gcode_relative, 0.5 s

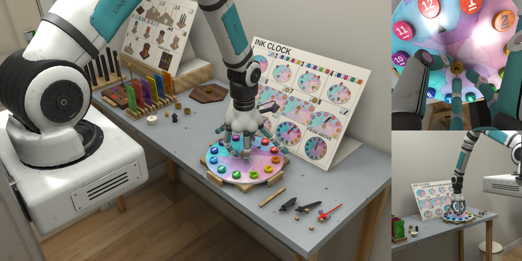R 560 60 50, 0 0 -100, -95 -31 0, 31, tips 0 -23 146, 112 -36 130, 14 19 147, -14 20 146, -111 -36 131. Base. Camera -62 -584 721, 48 68 -55, 79 -61 -7

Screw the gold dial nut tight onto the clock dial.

G91 G1 X-0.5 Y-0.4 Z14.2 A0.0 B0.0 C0.0 S31.2
